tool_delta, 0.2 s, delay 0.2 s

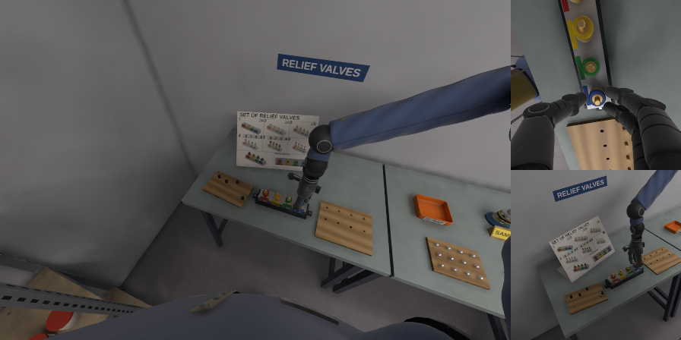R 203 744 430, 0 100 1, 57 0 82, 28, tips 0 -26 176, 15 24 178, -15 25 178. Base. Camera 823, 0 77 64, 100 0 0

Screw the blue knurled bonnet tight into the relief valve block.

R500500500500500503489t500505500i500495500m500493500 B500500500
